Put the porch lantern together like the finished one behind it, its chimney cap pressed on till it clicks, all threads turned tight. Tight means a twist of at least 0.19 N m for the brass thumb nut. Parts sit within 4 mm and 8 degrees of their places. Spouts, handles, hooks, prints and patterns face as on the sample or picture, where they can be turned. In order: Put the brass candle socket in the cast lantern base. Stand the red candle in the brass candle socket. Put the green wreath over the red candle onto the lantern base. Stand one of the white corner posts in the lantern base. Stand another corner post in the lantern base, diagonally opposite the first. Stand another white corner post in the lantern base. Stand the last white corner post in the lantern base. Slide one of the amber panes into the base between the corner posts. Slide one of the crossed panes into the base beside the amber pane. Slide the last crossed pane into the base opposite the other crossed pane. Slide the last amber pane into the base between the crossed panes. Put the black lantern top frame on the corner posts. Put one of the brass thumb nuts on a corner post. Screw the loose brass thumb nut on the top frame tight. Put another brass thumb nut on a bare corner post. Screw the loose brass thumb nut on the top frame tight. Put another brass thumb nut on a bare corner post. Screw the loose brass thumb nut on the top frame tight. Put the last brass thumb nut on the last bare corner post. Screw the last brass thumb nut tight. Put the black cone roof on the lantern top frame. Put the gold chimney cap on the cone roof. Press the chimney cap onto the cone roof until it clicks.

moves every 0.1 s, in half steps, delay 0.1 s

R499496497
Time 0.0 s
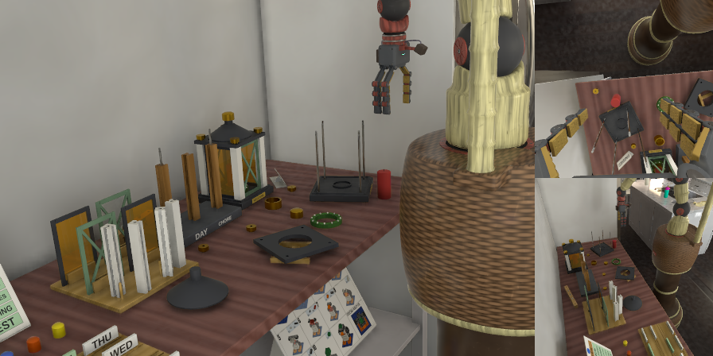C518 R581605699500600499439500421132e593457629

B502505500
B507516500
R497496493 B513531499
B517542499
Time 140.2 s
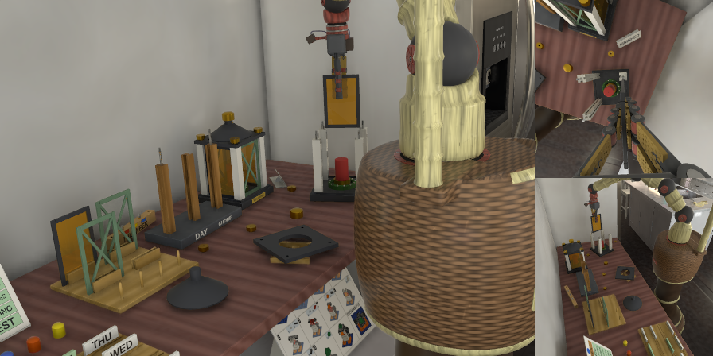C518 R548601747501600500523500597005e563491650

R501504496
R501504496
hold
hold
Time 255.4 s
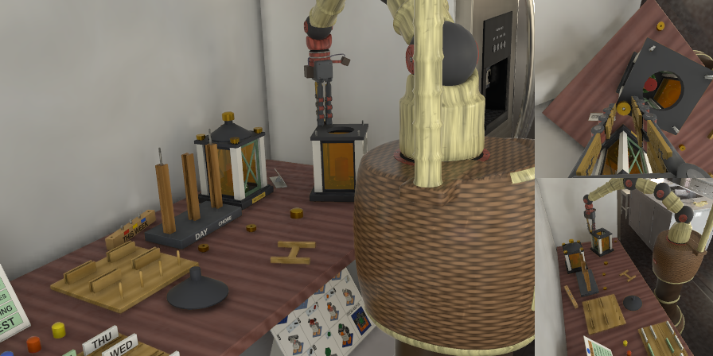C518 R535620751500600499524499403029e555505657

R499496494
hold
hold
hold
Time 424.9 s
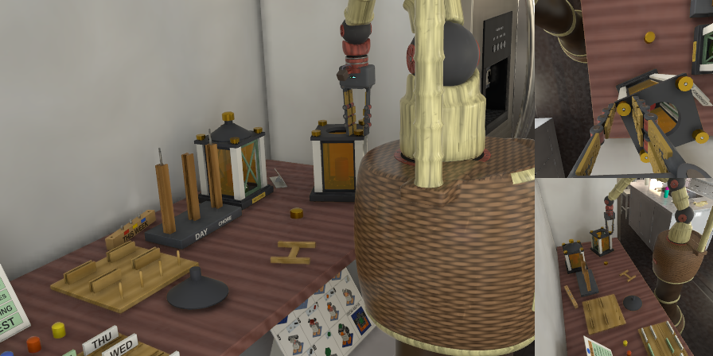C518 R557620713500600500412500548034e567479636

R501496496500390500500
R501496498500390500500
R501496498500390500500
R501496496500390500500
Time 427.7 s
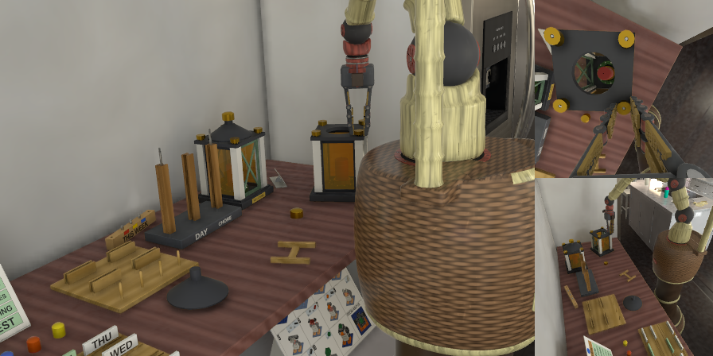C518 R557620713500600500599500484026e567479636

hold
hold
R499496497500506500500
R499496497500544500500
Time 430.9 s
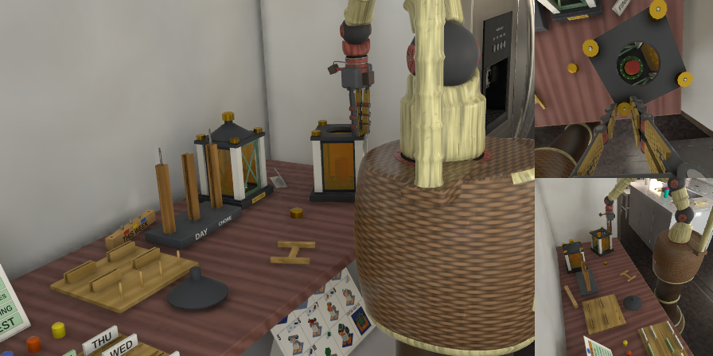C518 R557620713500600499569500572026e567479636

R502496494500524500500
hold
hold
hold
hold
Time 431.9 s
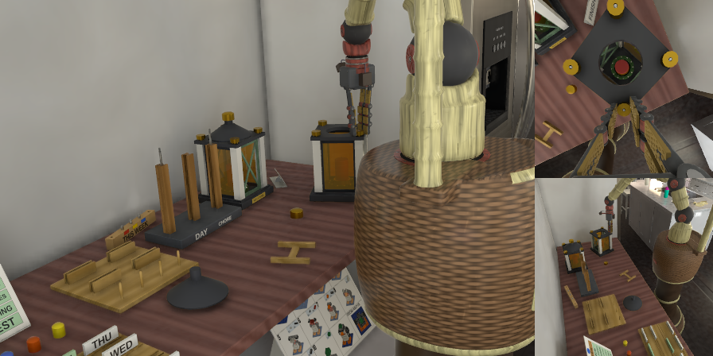C518 R557620713500600500588500547025e567479636

R501496491498522499500
R500496493498510499500
hold
hold
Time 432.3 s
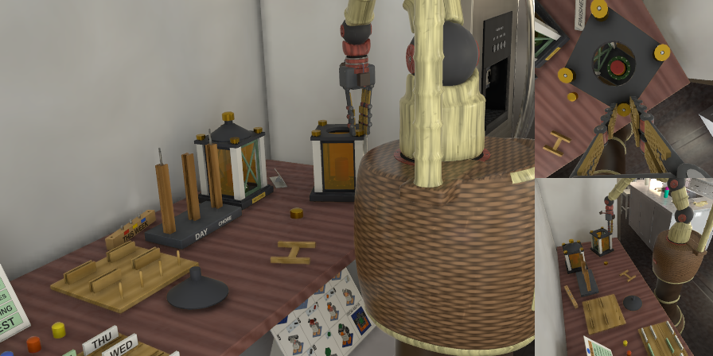C518 R557620713500600500593500536025e567478636

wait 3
R501496491500502500510
R501496491500502500509
hold
hold
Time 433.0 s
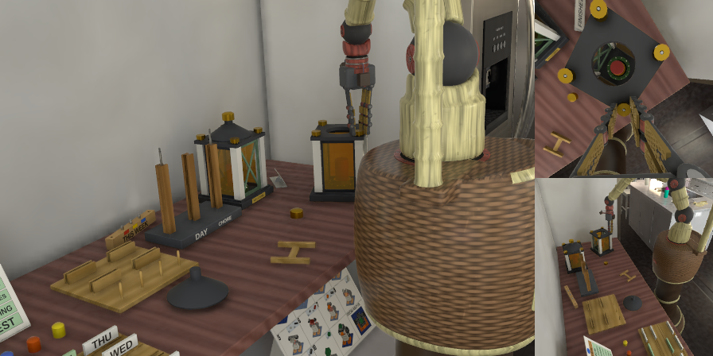C518 R557620713500600501593500535025e567478636

hold
hold
R500496500
hold
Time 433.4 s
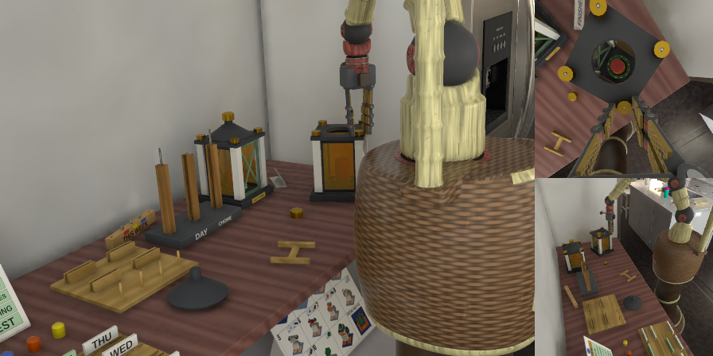C518 R557620712500600500594500535034e567478635

R500498500500476500500
R499496497500436500500
R501496496500408500500
R502496494500400500500
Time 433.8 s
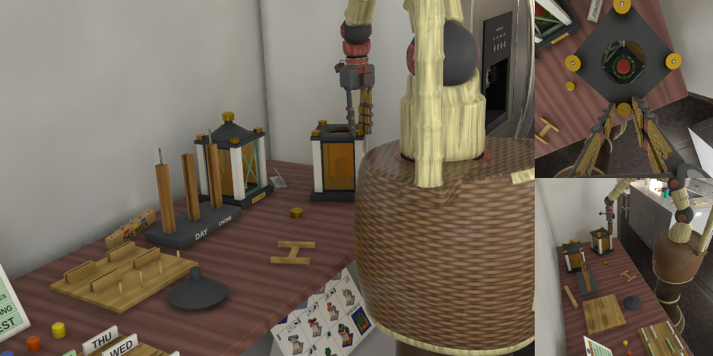C518 R557620713500600500579500562034e567479636

R501496496500400500500
R499496497500398500500
R499496497500398500500
R501496496500398500500
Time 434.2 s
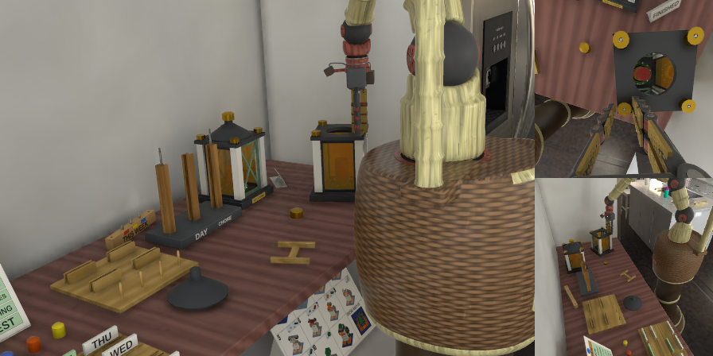C518 R557620713500600500514500599034e567479636

R502496497500398500500
R502496497500398500500
R499496497500422500500
R499496497500462500500
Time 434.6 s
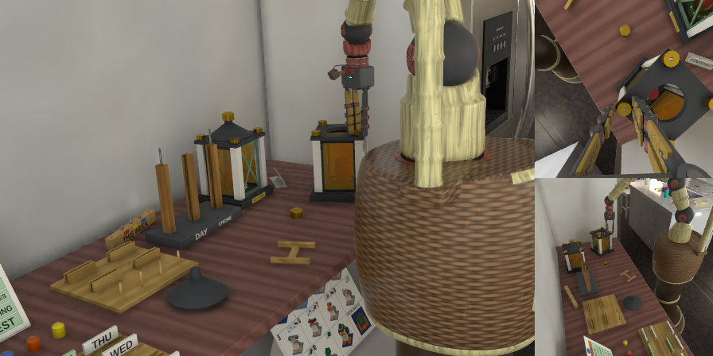C518 R557620713500600499443500582034e567479636

hold
hold
R501496496501502498479
hold
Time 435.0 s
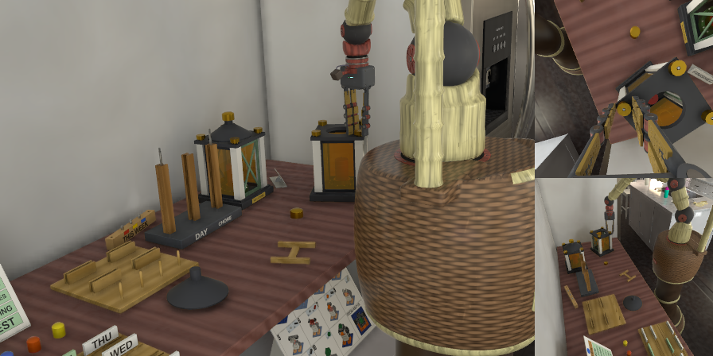C518 R557620713500600499436501577034e567479636

R501496496500500500500
hold
R501496498
hold
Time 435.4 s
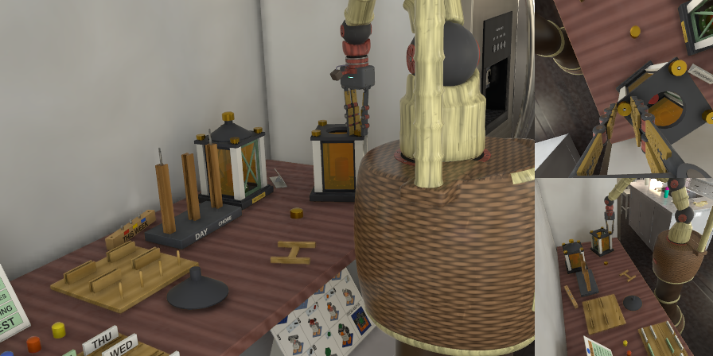C518 R557620713500600499436501577026e567479636

hold
hold
hold
hold
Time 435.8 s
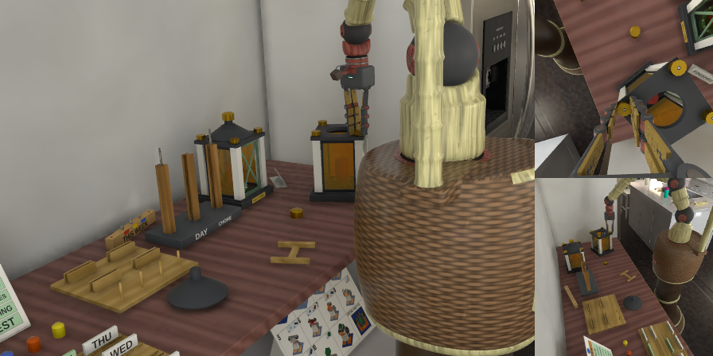C518 R557620713500600499436501577025e567479636

R499496497502508501500
R499496497502546501500
R499496497500588500500
R502496497500608500500
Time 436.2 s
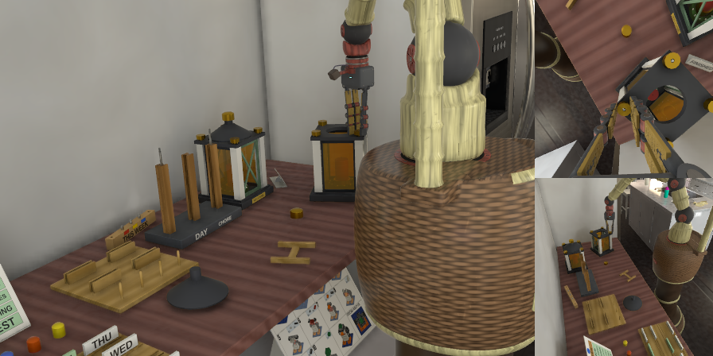C518 R557620713500600500455500589025e567479636

R503496495500612500500
R503496495500614500500
R501496496500612500500
R501496496500612500500
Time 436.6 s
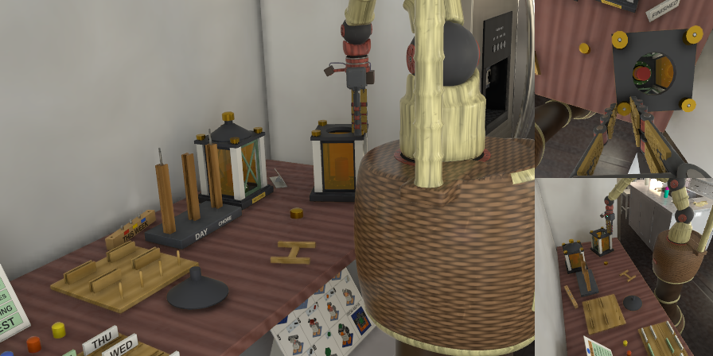C518 R557620713500600499535501594026e567479636

R502498494500604500500
R502498494500568500500
hold
R501496496500506500500
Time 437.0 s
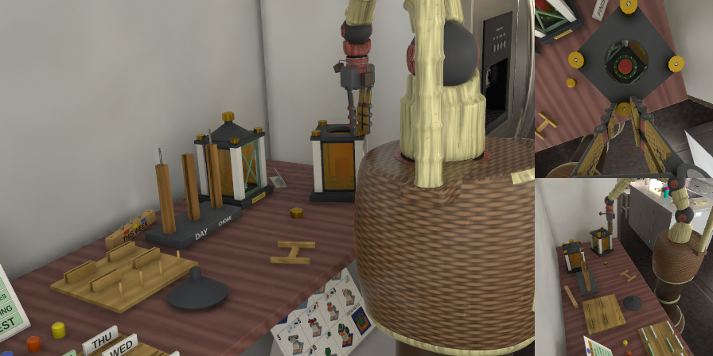C518 R557620713500600500582500558025e567479636

hold
hold
hold
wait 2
R501496496500516500500
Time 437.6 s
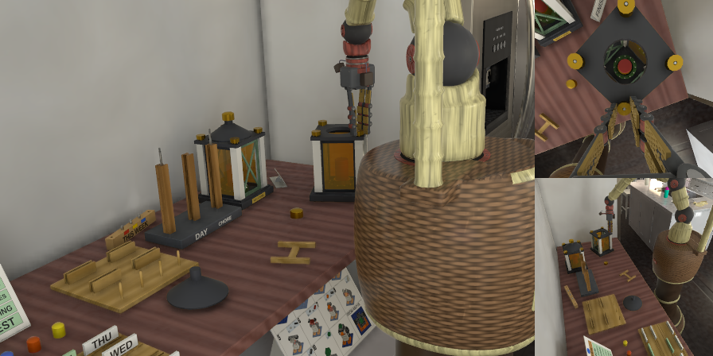C518 R557620713500600500582500557025e567479636

R501496496500530500500
R501496496500536500500
R502496494498534499500
R502496494498522499500
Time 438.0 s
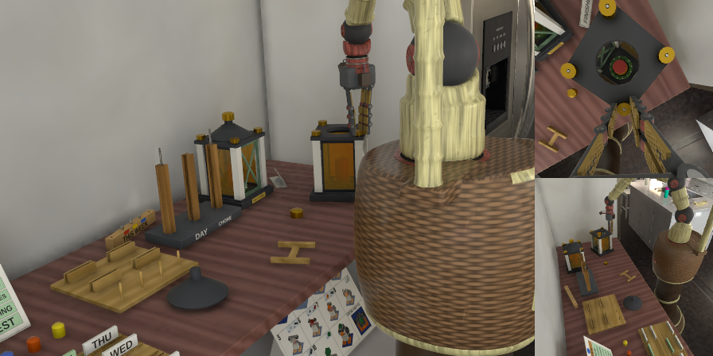C518 R557620713500600500592500540025e567479636

hold
hold
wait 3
R502496494500502500516
hold
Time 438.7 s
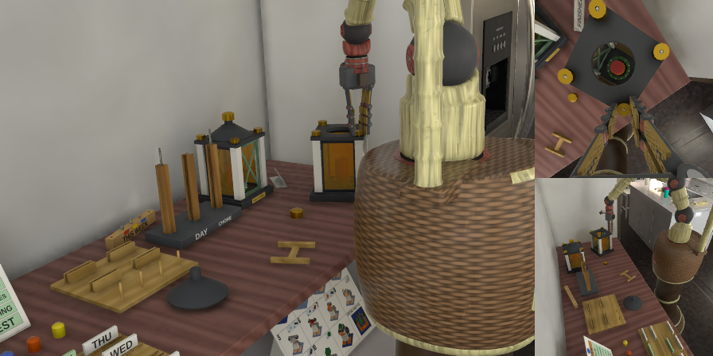C518 R557620713500600500594500534025e567479636

hold
hold
hold
hold
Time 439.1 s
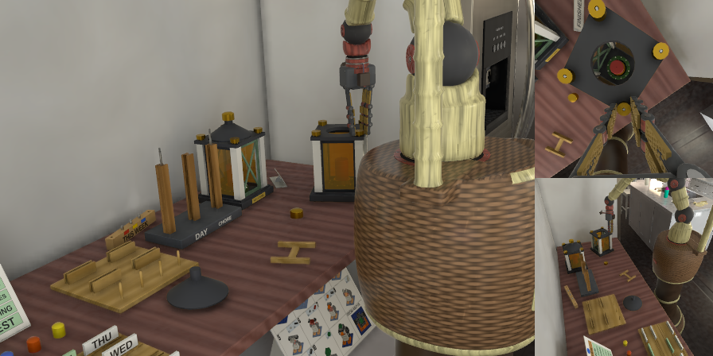C518 R557620713500600500594500534030e567478636

R499496497
hold
R499498497
hold
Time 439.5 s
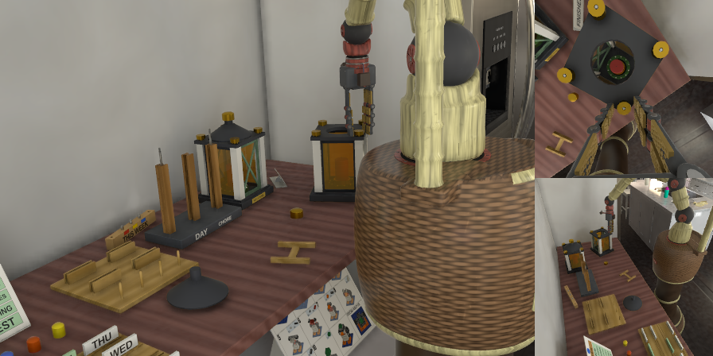C518 R557620713500600500594500534041e567479636

hold
hold
R501478496500500500505
R499458494
R492434487500496500500
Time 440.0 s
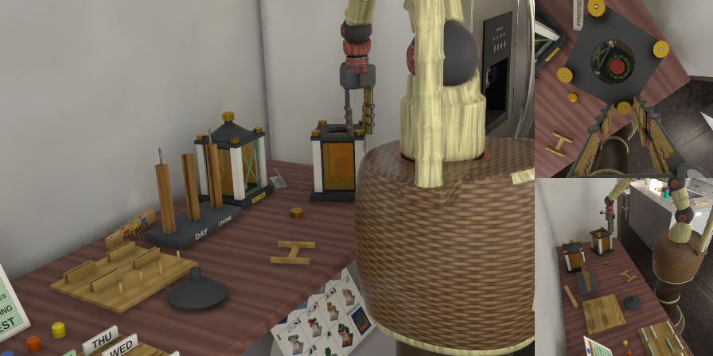C518 R557619712500600500594500534041e567478635

R481426475500492500500
R460452448500486500500
R442490426500482500500
R433514415500478500500
